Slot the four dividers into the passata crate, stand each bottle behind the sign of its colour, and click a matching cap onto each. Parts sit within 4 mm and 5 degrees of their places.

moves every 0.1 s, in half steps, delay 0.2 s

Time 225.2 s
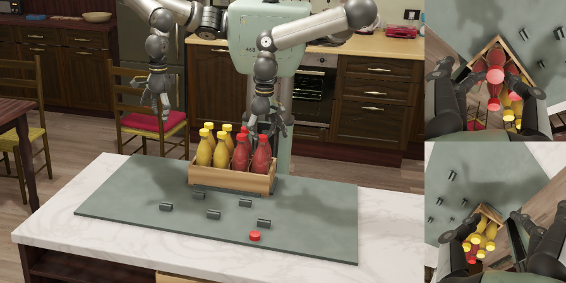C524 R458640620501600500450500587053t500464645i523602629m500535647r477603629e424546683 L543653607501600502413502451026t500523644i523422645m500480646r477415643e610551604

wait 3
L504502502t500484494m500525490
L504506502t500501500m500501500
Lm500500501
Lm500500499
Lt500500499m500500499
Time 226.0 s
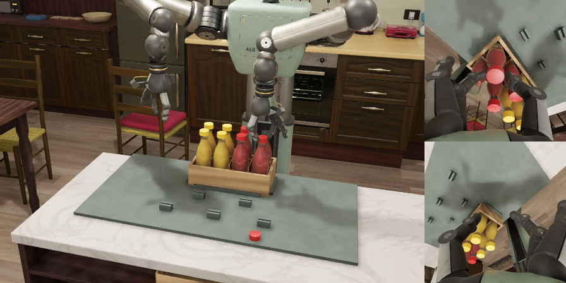C524 R458640620501600500450500587053t500464645i523602629m500535647r477603629e424546683 L543653607501600502413502451030t500525644i523422645m500477647r477415643e610551604

L502496501t500501500m500500499
L502482501t500504500i500498499m500496500r500499499
L505468503501500498500t500510500i500487493m500490500r500491494
L516470512506500492500t500511501i500484491m500488501r500487491
L528480520509500484500t500508501i500484490m500492501r500486490e479470512
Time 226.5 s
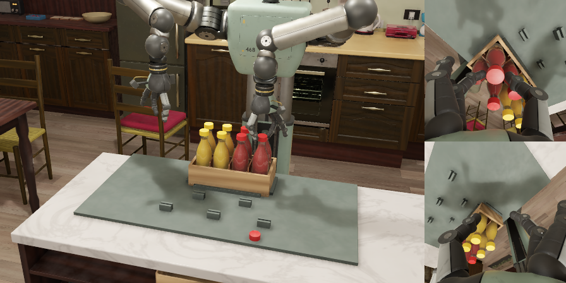C524 R458640620501600501450500587053t500464645i523602629m500535647r477603629e424546683 L543650607502600502413503451037t500528644i523419644m500473646r477413641e611549605

L534490522508500488500t500504501i500487491r500492494e491462516
L536498523i500490492r500494495
L527508517
L515516507r500497497
L505520503i500496497
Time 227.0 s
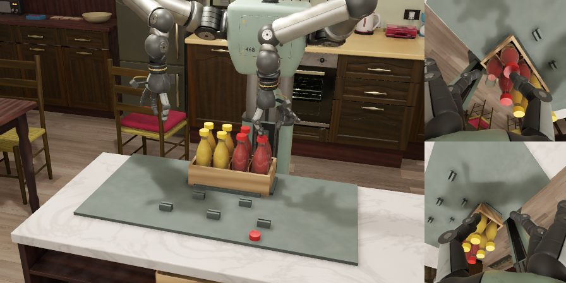C524 R458640620501600500450500587053t500464645i523602629m500535647r477603629e424546683 L550648612509599507413512451053t500536645i523400632m500466647r477399631e612544607

L505526503i500497498
L505530503i500497497r500497497
L509534504
Lt500504502
L513532506t500506503i500497497
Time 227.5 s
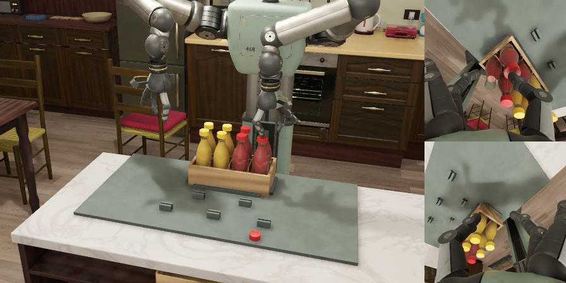C524 R458640621501600500450500587053t500464645i523602629m500535647r477603629e424546682 L549650611506600505413508451049t500532643i523400631m500466647r477400632e613545607

hold
Lt500507504
L511530505t500508504
L511522505t500509504
L513514506
L511502505t500509504
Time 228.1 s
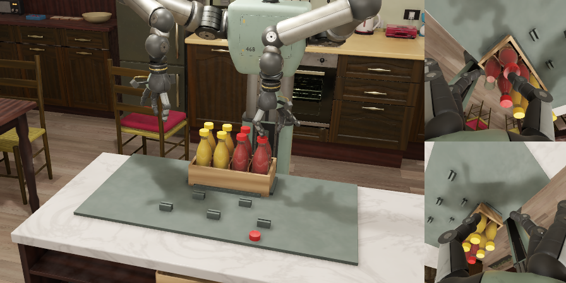C524 R458640621501600500450500587053t500464645i523602629m500535647r477603629e424546682 L549649611505600504413507451049t500532643i523400632m500466647r477400631e614545607

L507490503t500508503
L504478502
L500466496t500501500
L496474480499502497500t500496498
L492492459499506497500t500495498
